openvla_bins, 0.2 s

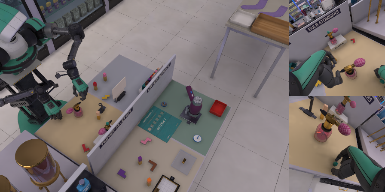R -565 133 1647, -5 62 78, 72 56 -40, 14, tips 15 26 124, 15 68 125, 6 44 74, -10 40 66, -21 39 60. L -412 16 1584, -17 74 65, -77 -51 38, 13, tips 17 -27 106, 17 -67 107, 7 -44 74, -10 -40 66, -21 -39 60. Base. Camera 1397, 3 -63 -78

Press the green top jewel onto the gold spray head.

128 128 127 128 128 128 22 128 132 128 128 125 128 128 128 128 128 128 128 128 128 128 128 128 128 128 128 128 36 128 128 128 128 128 128 128 128 128 128 128 128 128 128 128 128 128 128
